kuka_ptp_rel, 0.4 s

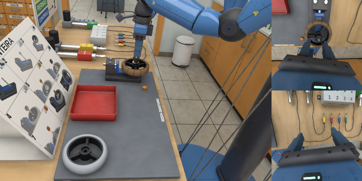R joints 29 1 112 0 -86 142, 474 -430 162, 40 -22 -89, 10 -96 28, 94. L joints -41 33 67 0 -99 -150, 496 -153 150, 2 -3 -100, -20 -98 2, 42. Torso joints 830. Camera 617 651 532, -13 -80 -59, -99 9 10

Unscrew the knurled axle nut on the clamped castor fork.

R: PTP_REL {A1 -0.03, A2 -0.03, A3 0.07, A4 -0.02, A5 -0.02, A6 0.03}
L: PTP_REL {A1 -0.62, A2 2.59, A3 -4.51, A4 -0.60, A5 0.21, A6 -15.62}
